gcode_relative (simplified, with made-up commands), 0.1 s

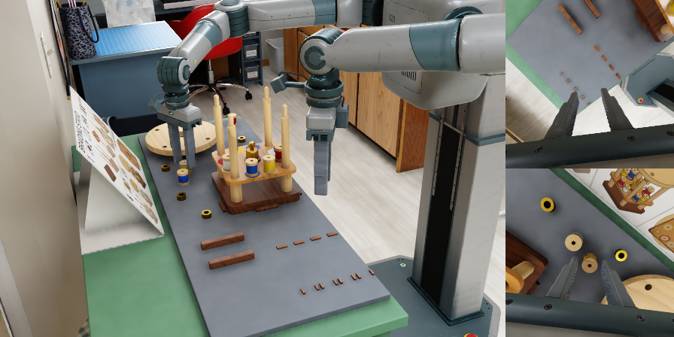R 713 -135 56, 0 0 -100, 49 -87 0, 45. L 525 367 213, 0 0 -100, -51 -86 0, 45. Base. Camera 917 1204 749, -25 -84 -48, -95 31 -5

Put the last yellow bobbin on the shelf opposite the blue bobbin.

T1 G91 G1 X0.2 Y0.2 Z-0.4
